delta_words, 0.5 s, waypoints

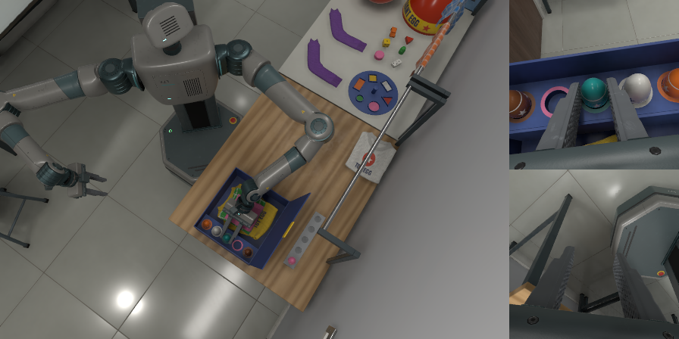R -620 1473 381, 34 94 6, -17 0 98, 51. L -95 1494 175, -39 70 -59, -83 0 55, 33. Base. Camera 1586, 1 95 30, 100 -1 0

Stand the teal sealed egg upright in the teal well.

R right 0 tipaway 0 L right 0 open 5 B500500500
